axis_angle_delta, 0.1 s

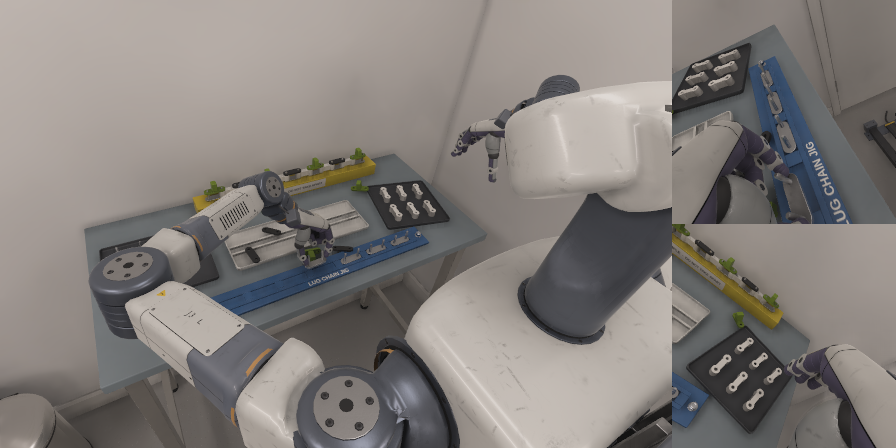R 453 -360 255, 0 0 -100, 100 0 0, 96, tips 15 -12 123, 21 106 124, 4 106 125, -13 107 122, -28 104 102. L 511 16 54, -26 0 -97, -5 100 2, 26, tips 15 -18 124, 15 -74 125, 6 -44 67, -10 -41 60, -21 -40 54. Base. Camera -21 321 712, 62 -41 -67, -49 -87 8

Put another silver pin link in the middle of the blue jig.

right position: 0.0 0.0 0.0
left position: -0.7 -1.7 -0.9; rotation: -0.23 0.18 -0.96 2.4; gripper: 1.1; thumb: 0.0 -0.5 0.0; index: 0.1 0.5 -0.1; middle: 0.0 0.0 0.0; ring: 0.0 0.0 0.0; little: 0.0 0.0 0.1
base: 0.0 0.0 0.0
